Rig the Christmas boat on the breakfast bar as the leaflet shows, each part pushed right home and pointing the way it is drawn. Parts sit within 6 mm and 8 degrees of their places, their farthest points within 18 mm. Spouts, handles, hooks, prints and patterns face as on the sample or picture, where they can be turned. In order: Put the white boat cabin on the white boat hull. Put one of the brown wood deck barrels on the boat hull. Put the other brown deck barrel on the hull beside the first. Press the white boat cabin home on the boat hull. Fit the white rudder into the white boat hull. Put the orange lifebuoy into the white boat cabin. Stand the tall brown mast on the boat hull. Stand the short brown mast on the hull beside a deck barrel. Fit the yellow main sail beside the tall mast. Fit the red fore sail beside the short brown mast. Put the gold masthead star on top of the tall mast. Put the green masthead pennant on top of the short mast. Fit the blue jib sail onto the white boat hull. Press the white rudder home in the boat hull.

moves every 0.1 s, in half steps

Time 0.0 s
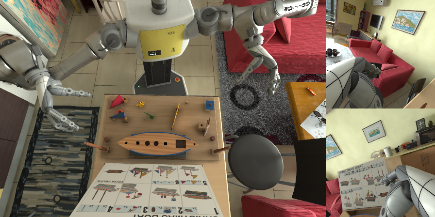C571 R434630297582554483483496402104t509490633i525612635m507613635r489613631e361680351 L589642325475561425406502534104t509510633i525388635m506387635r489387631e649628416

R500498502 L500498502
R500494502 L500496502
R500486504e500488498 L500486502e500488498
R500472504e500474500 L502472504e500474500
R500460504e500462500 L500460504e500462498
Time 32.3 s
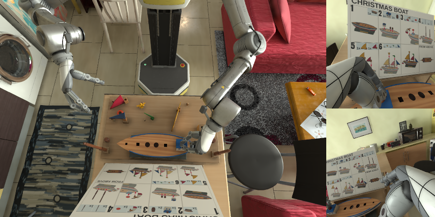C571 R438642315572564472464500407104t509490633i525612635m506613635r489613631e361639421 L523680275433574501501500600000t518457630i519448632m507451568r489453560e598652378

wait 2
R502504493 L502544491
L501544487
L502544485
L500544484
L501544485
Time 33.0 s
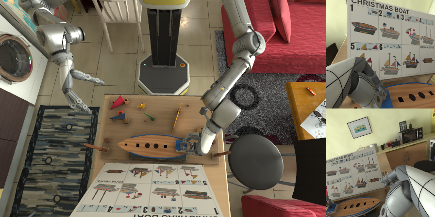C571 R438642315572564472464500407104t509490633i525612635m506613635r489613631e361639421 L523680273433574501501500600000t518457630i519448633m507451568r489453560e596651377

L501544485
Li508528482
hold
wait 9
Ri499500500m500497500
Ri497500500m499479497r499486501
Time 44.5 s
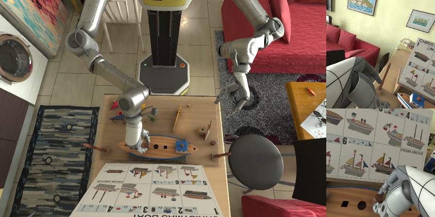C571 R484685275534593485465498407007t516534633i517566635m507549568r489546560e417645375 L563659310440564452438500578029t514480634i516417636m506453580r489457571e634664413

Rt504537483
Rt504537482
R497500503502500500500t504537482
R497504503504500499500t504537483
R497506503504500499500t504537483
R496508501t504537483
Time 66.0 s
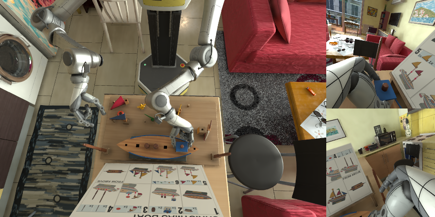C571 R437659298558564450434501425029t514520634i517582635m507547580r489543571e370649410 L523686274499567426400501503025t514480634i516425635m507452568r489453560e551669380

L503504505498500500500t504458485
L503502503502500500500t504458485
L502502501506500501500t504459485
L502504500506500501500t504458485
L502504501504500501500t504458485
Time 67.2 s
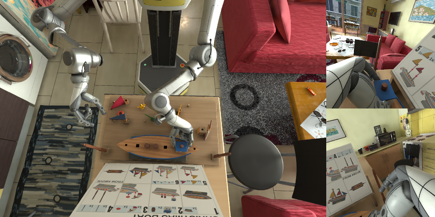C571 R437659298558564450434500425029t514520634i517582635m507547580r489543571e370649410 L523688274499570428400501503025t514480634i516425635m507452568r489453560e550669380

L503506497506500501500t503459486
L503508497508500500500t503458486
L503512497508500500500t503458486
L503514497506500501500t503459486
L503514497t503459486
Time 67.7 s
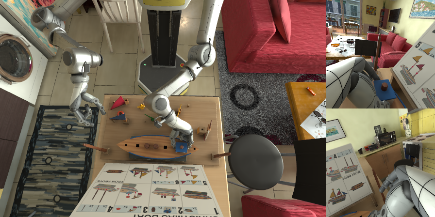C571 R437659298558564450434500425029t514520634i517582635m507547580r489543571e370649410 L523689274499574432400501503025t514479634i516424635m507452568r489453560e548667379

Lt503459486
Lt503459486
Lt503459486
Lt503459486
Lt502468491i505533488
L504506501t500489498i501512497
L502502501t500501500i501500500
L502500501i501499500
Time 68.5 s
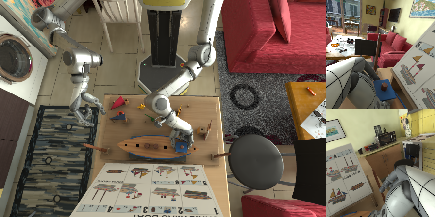C571 R437659298558564450434501425029t514520634i517582635m507547580r489543571e370649410 L523689274498574433400501503027t513481634i516423635m507452568r489453560e548667379

L503498503
L502492508t500500499i500499500
L502484510t500502500i500498500
L504474516500502500500t499505500i500494500m500501504r500501503
L505466519500506500500t499506501i500491500m500501507r500503506
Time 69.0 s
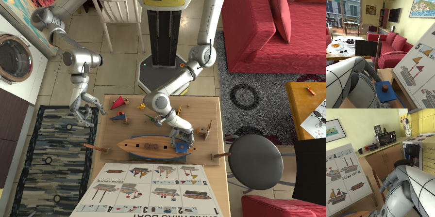C571 R437659298558564450434501425029t514520634i517582635m507547580r489543571e370649410 L523687275498574433400501504032t513484633i516419636m507452569r489453561e550667379

L505466519502514500500t499504500i500492500m500501508r500503507e533504498
L506470517504524499500t500501500i500496500m500500507r500502507e545506497
L510476514506532499500e554510501
L510478514508536498500t500499500m500500503r500500503e555510505
L510478514508538498500e557506505
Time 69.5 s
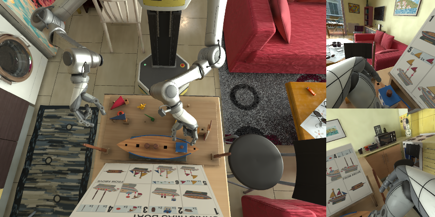C571 R437659298558564450434501425029t514520634i517582635m507547580r489543571e370649410 L524680279484577438404501526039t512487634i516412636m507453579r489457570e562670379

L511480512506538499500
L513482511505538497500
L515484513505538497500
L517484512505538497500
L517484512505540497500
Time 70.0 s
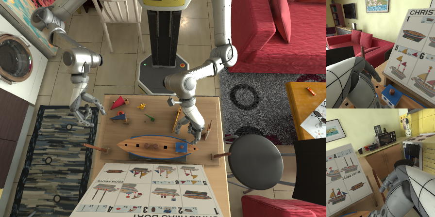C571 R437659298558564450434501425029t514520634i517582635m507547580r489543571e370649410 L526676283467581451419502558038t512487634i516412636m507453580r489457571e578671382

L518488514505540497500e557488507
L520490514505538497500e557486507
L521492511503538495500e553486508
L521494511503538495500e551484508
L521494511503538495500
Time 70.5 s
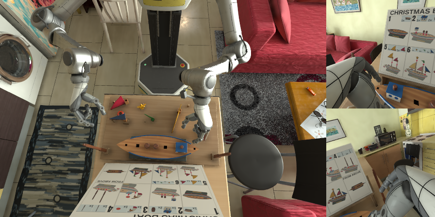C571 R437659298558564450434501425029t514520634i517582635m507547580r489543571e370649410 L530674286457585468444503583038t512487634i516412636m507453580r489457571e593668384

L521496511503538495500
L523498509503538495500
L521498509502538493500
L521498509502538493500
L521498509501538494500
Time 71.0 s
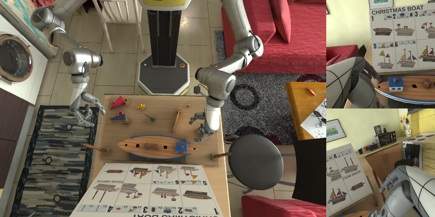C571 R437659298558564450434501425029t514520634i517582635m507547580r489543571e370649410 L535674289454588487477503597038t512487634i516412636m507453580r489457571e605663386

L521500509501538494500
L520502507501538494500
L520502507501538494500
L520504507499538494500
L521504509499538494500
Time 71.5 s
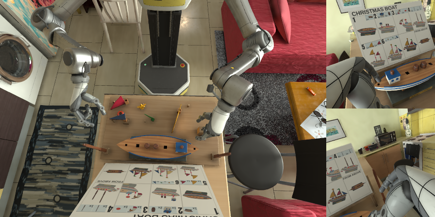C571 R437659298558564450434500425029t514520634i517582635m507547580r489543571e370649410 L540675291457590501509503600038t512487634i516412636m507453580r489457571e612656387

L521504509499538494500
L518504508499538494500
L518504508497538495500
L516504508497538495500
L516506508496538493500
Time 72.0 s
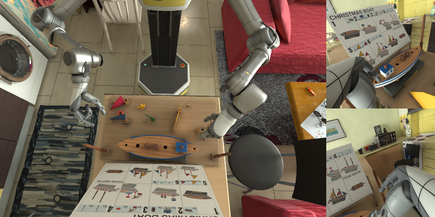C571 R437659298558564450434500425029t514520634i517582635m507547580r489543571e370649410 L545677293466593514546504589038t512487634i516412636m507453580r489457571e614651386

L517508510496538493500
L517506510495538495500
L516508508495538495500
L516508508495538495500
L516508508495538495500
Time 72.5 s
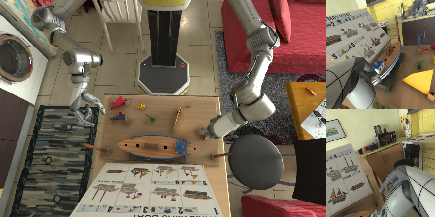C571 R437659298558564450434500425029t514520634i517582635m507547580r489543571e370649410 L550680295477595520574504567038t512487634i516412636m507453580r489457571e611647383

L517508510495538495500
L516508508495538497500
L516508508493538498500
L515510509493538498500
L515512511493538498500
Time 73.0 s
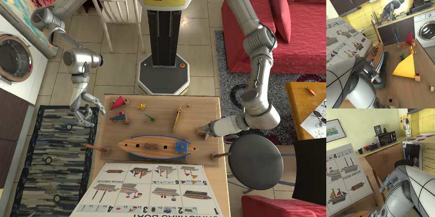C571 R437659298558564450434500425029t514520634i517582635m507547580r489543571e370649410 L555683297486597520593505537038t512487634i516412636m507453580r489457571e605644378

L515512511493538498500
L513512509493538498500
L511512510493538498500
L511512510493538498500
L508514508494538499500
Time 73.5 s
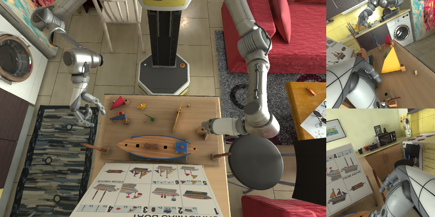C571 R437659298558564450434500425029t514520634i517582635m507547580r489543571e370649410 L559687298494598518600505502038t512487634i516412636m507453580r489457571e596640373

L506514509494536499500
L504512509496528499500
L502508508496520499500
hold
L502498508
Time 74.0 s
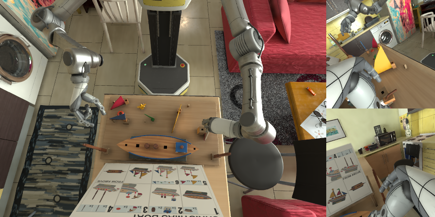C571 R437659298558564450434501425029t514520634i517582635m507547580r489543571e370649410 L560690299498599514598505480038t512487634i516412636m507453580r489457571e586636369

L502496508500500500500
hold
hold
hold
hold
L498506511t500499500i500503500
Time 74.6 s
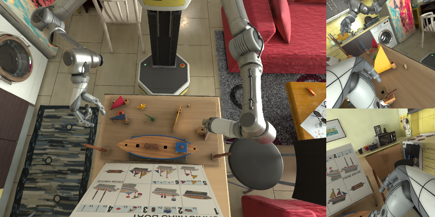C571 R437659298558564450434501425029t514520634i517582635m507547580r489543571e370649410 L560690298498599515598505479038t512487634i516412636m507453580r489457571e585635369

L499516513t500497500i500505500
L499526513i500505500
L499532513i500505500
L498532511t500498500i500505500
L500526510t500498500i500506500
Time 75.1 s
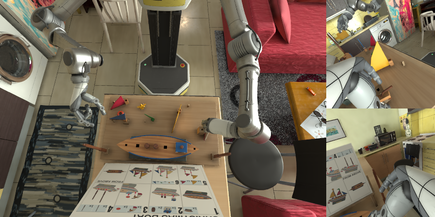C571 R437659298558564450434500425029t514520634i517582635m507547580r489543571e370649410 L559697300498599515598505480032t513484634i516418636m507453580r489457571e585639370

L500518510500500500500t500497500i500506500
L500512510t501496500i500506500
Li500506500
Lt501496501i500506500
Lt500496501i500506500
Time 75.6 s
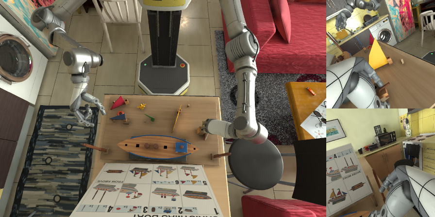C571 R437659298558564450434500425029t514520634i517582635m507547580r489543571e370649410 L559701300498599515598505480022t514479634i516428636m507453580r489457571e583640370

Lt501495500i501506500
Lt501494500i501506500
Lt501494500i500506500
Lt501495500i500506500
Lt501494500i501507500
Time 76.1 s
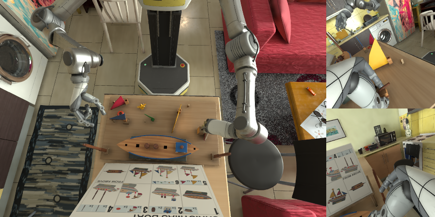C571 R437659298558564450434500425029t514520634i517582635m507547580r489543571e370649410 L559701300498599515598505480009t515471634i517438636m507453580r489457571e583640370

Lt501494500i501507500
Lt501494500
Lt501491497i502511496
Lt503475491i505524489m500500497r500500497
Lt505460482i507535479
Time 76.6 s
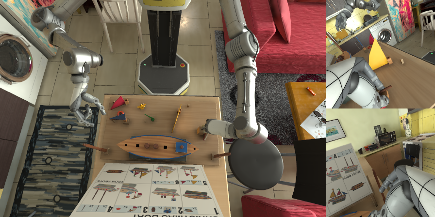C571 R437659298558564450434501425029t514520634i517582635m507547580r489543571e370649410 L559701300498599515598505480004t515469635i518444636m507453579r489457570e583640370

Lt506457479i509537476m500500496r500500497
Lt506456479i509539476m500500497r500500497
Lt506457480m500500497r500500497
L500494508500498500500t506458480m500500497r500500497
L500486508t505459480i509542474m500500497r500499497
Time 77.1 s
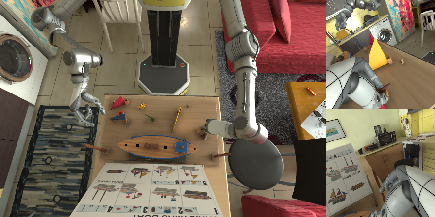C571 R437659298558564450434501425029t514520634i517582635m507547580r489543571e370649410 L559700300498599515598505480001t516465634i518442636m507453574r489457565e584640370

L502476508500490500500t505460480m500500497r500499497
L506466507500478500500t505460480m500500497r500499497e558510519
L510460508500470500500t505460481m500500497r500499498
L512458507498464500500t505460481m500499498
L514458505499462502500t505460481m500499498r500498499
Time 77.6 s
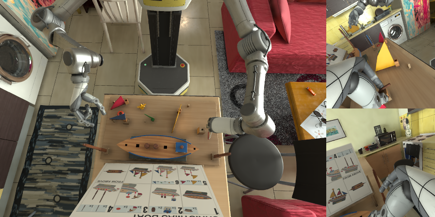C571 R437659298558564450434500425029t514520634i517582635m507547580r489543571e370649410 L560692300496599514600504500001t516465634i518442636m507453569r489455561e600644376

L515460501500460502500t505460481m500499499
L516462496500460502500t505460481
L514464490500460502500t505460481
L511466485498460500500t505460481
L503472481498460500500t505460481
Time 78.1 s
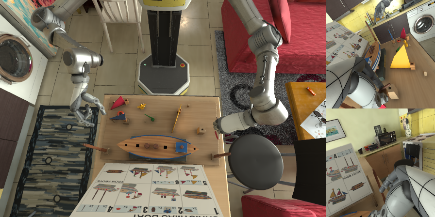C571 R437659298558564450434500425029t514520634i517582635m507547580r489543571e370649410 L563683298491599512594505533002t516465634i518442636m507452568r489453560e612645383

L496478474500462500500t505460481
L488484470500462500500t505460481
L482488469498462500500t505460481
L478492470498460500500t505460481
L474494471498460499500t505460481e488500493
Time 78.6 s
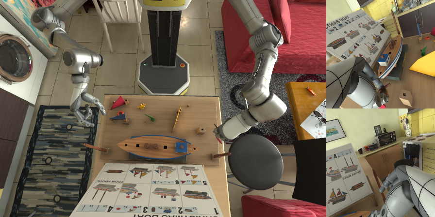C571 R437659298558564450434501425029t514520634i517582635m507547580r489543571e370649410 L561679290487599508577505564002t516465634i518442636m507452568r489453560e613645383

L472496472500460498500t505460481
L471498474498462500500t505460481
L469500475498462500500t505460481
L469502475500460498500t505460481
L469502475500460498500t505460481
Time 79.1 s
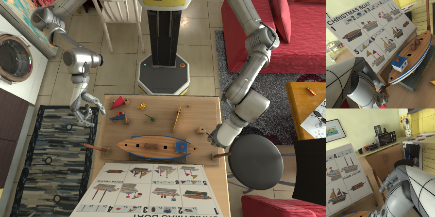C571 R437659298558564450434500425029t514520634i517582635m507547580r489543571e370649410 L553679281486599503545504589002t516465634i518442636m507452568r489453560e608646381

L467504475498460499500t505460481
L467506475498460499500t505460481
L468508477500462498500t505460481
L470510479500462500500t505460481
L472512480498462500500t505460481
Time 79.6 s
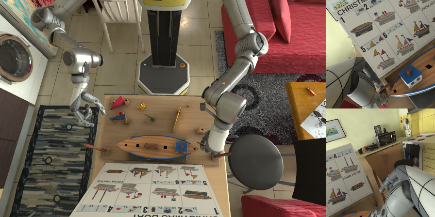C571 R437659298558564450434500425029t514520634i517582635m507547580r489543571e370649410 L544681274486599498511504599002t516465634i518442636m507452568r489453560e597650377

L476518485500466498500t505460481
L484520492500474498500t505460481
L493516498500484498500t505460481
L500510502t505460481
L503504503t505460481
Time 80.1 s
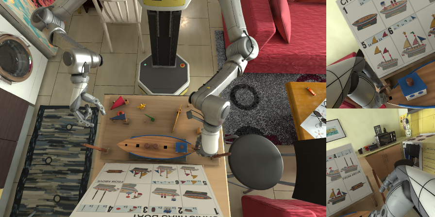C571 R437659298558564450434501425029t514520634i517582635m507547580r489543571e370649410 L540685271487599495491504600002t516465634i518442636m507452568r489453560e590652375

Lt505460481
Lt505460481
Lt505460481
Lt505460481
L501500504498500500500t504460481
L499500504498502500500t504460481
L499502506497504503500t504460481
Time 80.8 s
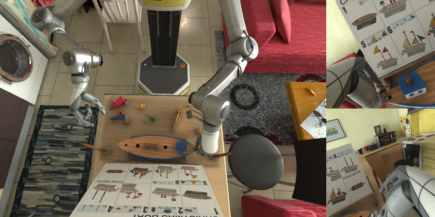C571 R437659298558564450434501425029t514520634i517582635m507547580r489543571e370649410 L540686271487599494492505600002t516465634i518442636m507452568r489453560e590653375

L499502504t504460481
L499504504498502500500t504460481
L499506504498502500500t504460481
L499510504t504460481
L503510503t504460481
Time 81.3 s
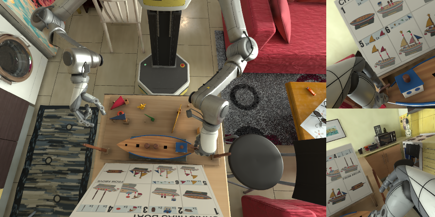C571 R437659298558564450434501425029t514520634i517582635m507547580r489543571e370649410 L539687271486599492494507600002t516465634i518442636m507452568r489453560e591655376

L503512503t504461481
L503512503t504461481i509543473
Lt504461481
Lt504461481
Lt504461481
Lt504461481
L501508504t504461481
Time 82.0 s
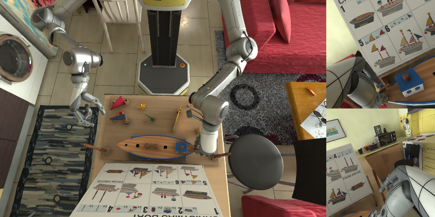C571 R437659298558564450434500425029t514520634i517582635m507547580r489543571e370649410 L539688271486599492494507600002t516465634i518442636m507452568r489453560e591656377

L500512502t504461481
L500516502t504461481
L500520502t504461481
L500522502t504461481
L500520502t504461481
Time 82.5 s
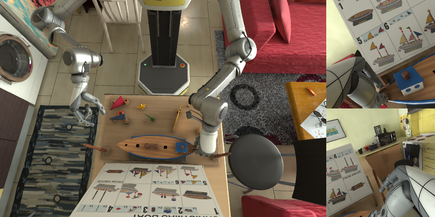C571 R437659298558564450434500425029t514520634i517582635m507547580r489543571e370649410 L539690271486599492494507600002t516465634i518442636m507452568r489453560e590657377

L500518502t504461481
Lt504461481
Lt504461481
Lt504461481
L500518502500500500500t504461481
L500520502t504461481
L502522501t504461481
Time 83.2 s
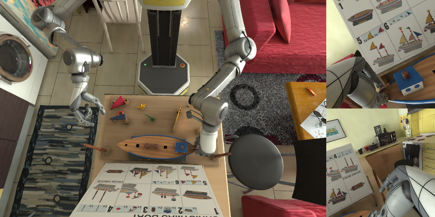C571 R437659298558564450434500425029t514520634i517582635m507547580r489543571e370649410 L539690271485599492494507600002t516465634i518442636m507452568r489453560e590657377

L502524500t505460480i509543474
L502526500t505460480
L502528500t505460481
Lt505461481
Lt505461481
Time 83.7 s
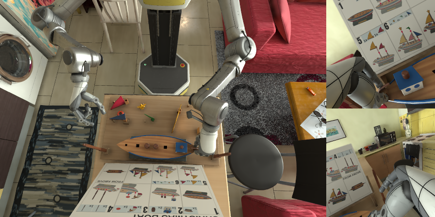C571 R437659298558564450434500425029t514520634i517582635m507547580r489543571e370649410 L539690271485599492494507600002t516464634i518441636m507452568r489453560e589656377

Lt505461481
Lt505461481
Rt500499501i500501501 Lt505461481
Rt499493502i499509502 Lt505461481
Rt497483501i499519501 Lt505461481
Rt496476499i500525499 Lt505461481
Rt497479497i501520497 Lt505461481
Rt498487498i501510498 Lt505461481
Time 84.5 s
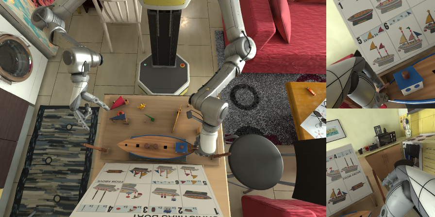C571 R437659298558564450434500425067t510495634i516609635m507547580r489543571e370649410 L539690271485599492494507600002t516464634i518441636m507452568r489453560e589656377

Lt505461481
Lt505461481
Lt505461481
Rt501506501i500497501 L500524500t502479493i504524490
Rt502510501i500493501 L500516502t500499500i500501500
R503498503t502511501i500491501 L501510504t500501500i500499500
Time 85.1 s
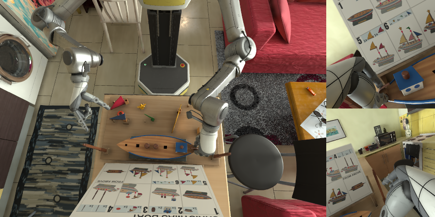C571 R437659298558564450434500425066t510496634i517608635m507547580r489543571e370649410 L539690271485599493494507600003t516465634i518441637m507452568r489453560e589656376

R503490514t502510500i500491500 L501502504
R507490529503502503500t502510498i500491500 L501498504t500501500i500500499
R513498546508506508500t502510494i499490497 Lt500501500i500498500
R520512555516510515500t502510491i499490493 L502490508t500503499i499493499m500500501
R523526552523512519500t502509490i500490490 L502476508t499506500i497482499m500501506r500502505e503484495
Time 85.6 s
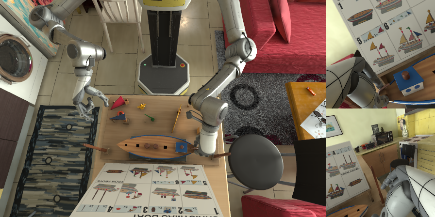C571 R438659306552570451431501428039t513514628i516590632m507547580r489543571e369647411 L539690271486599493494507600007t515469634i518439637m507452568r489453560e590657377

R524540546528514522500t501504495i501491491 L506462507499498502500t499508500i498479496m500501504
R522550540529516524500t500502497i500496495 L512456507498494507500t499508500i499485498m500501507r500501506
R520556532529516524500t500501499i500498498e538500454 L517456512498488515500t498509500i500494500m500500506r500501506
R519558528529514524500i500499500 L523454519495484522500t499508500i501498501m499500506r500501505
R516560525530516523500t500501501 L531456525492480527500t499504500r500501503
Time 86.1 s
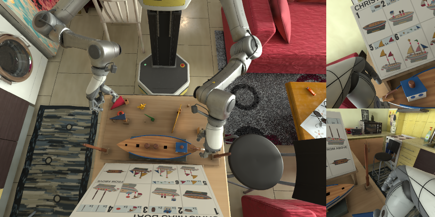C571 R442674316530589465421503438030t514519622i516582623m507547580r489543571e377647401 L542679273477597488485508599029t513482634i516419635m507453578r489456570e596655379

R513564521529516524500t500505502i501493499m500500499r500500499 L534460531491478529500t500500501m500500502
R512566516529516524500t500501500i500499500m499500500r500501500 L537464532493478529500t500498500
R511568510529516524500t500500499i500502500m500500501r500500501e557510455 L537466534493478529500t500498500r500500501
R510570506528514522500m500500501r500500501e551490455 L538468536493478529500t500498500
R507570504526514520500e547476456 L538470536493478529500
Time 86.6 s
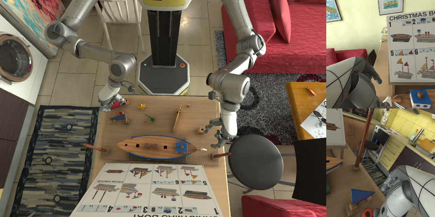C571 R444692320507599487413500451027t515520622i517581623m507547581r489543572e390649390 L551669281456586474463509592029t513481634i517418635m507453580r489456571e607664388

R503566505521512518500e542476463 L538470538493478529500
R501560504513508511500e533484473 L538472538492478527500
R499546502508504506500e521492485 L536474537492478527500
R499532502e513502493 L533476535493478529500
R499516502 L526478531494482524500
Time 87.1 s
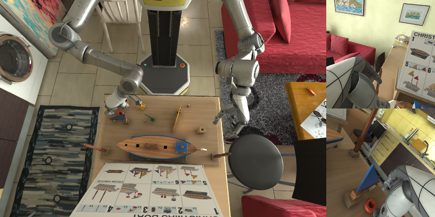C571 R444707321497600499410497456028t515520622i517581623m507547581r489543572e397646384 L561661290443570457443503582028t514480634i517418635m507453580r489456572e613673399

L518486522496486517500
L509492512498492511500
L503496505499496504500
hold
hold
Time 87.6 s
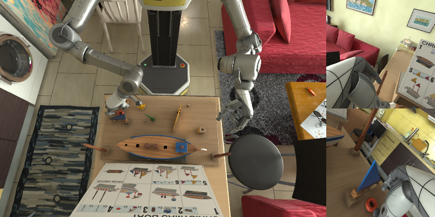C571 R444708321497600499410497456028t515520622i517581623m507547581r489543572e397646384 L563659292440564452437500578028t514480634i517418635m507453580r489456572e613677402

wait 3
R498498500 L497498503
R496500501
hold
R499498502
hold
R500498502
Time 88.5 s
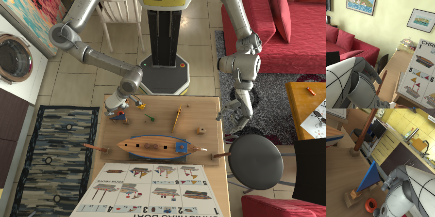C571 R444708321497600499410497456028t515520622i517581623m507547581r489543572e397646385 L563659292440564452437500578028t514480634i517418635m507453580r489456572e613677402

R500506502
R500516502 L499498502
R499526502
R499532502
R500534502
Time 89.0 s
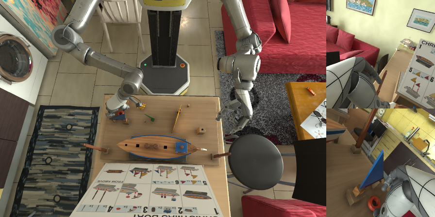C571 R444713321497600499410497456028t515520622i517581623m507547581r489543572e398649385 L563659292440564452437500578028t514480634i517418635m507453580r489456572e613677402

R500528502
R500518502
R499512502
hold
hold
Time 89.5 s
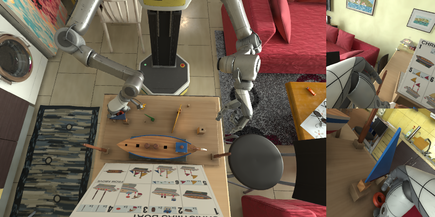C571 R444718321497600499410497456028t515520622i517581623m507547581r489543572e399652386 L563659292440564452437500578028t514480634i517418635m507453580r489456572e613677402

hold
Rt501504500i500497500
Rt501505500i500495500
Rt501505500
Rt501504500i501495500
Rt501504500i501495500
